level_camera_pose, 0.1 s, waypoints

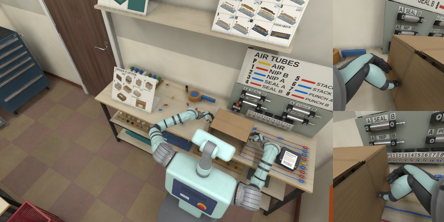R 553 1221 749, -64 64 44, 58 3 81, 32, tips 11 17 104, 17 61 105, 4 62 105. L 304 1219 902, 67 63 -38, -48 -3 -88, 33, tips 12 -17 104, 17 -62 105, 3 -61 106. Base. Camera 1323, -3 77 64, 100 4 0
R638805437436564544558503581032t500500500i500500500m500500500 L576805476567563462452497412033t500500500i500500500m500500500 B500500500

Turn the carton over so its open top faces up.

R636801439423552537556526579031t502500500i501500500m500499500 L576801476567551446452474416032i502500500
